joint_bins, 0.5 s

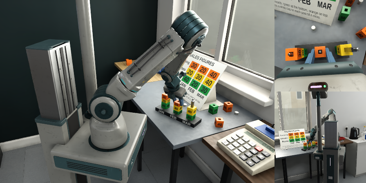R joints -11 44 59 130 -104 33 -91, 302 417 851, 22 41 -89, 87 -49 -1, 35. Torso joints 482. Base. Camera 342 -651 1414, -22 87 -43, 97 25 0

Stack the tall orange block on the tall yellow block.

130 124 130 130 132 127 126 120 128 128 128 128
